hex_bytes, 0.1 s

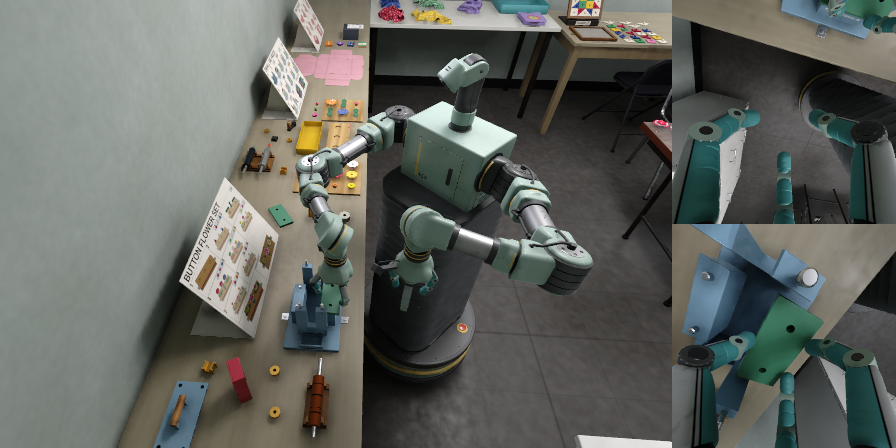R -1 946 676, 0 100 0, 100 0 -6, 58, tips 0 -44 147, 27 20 146, -26 20 146. L 182 821 588, 0 100 0, -66 0 75, 63, tips 0 40 146, 34 -20 147, -34 -20 147. Base. Camera 1056, 0 70 71, 100 0 0

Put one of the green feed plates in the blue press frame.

8067F77FE800800800B2C80080080080080080080080080080280B7FC8008008008D6800800800800800800800800800800800800
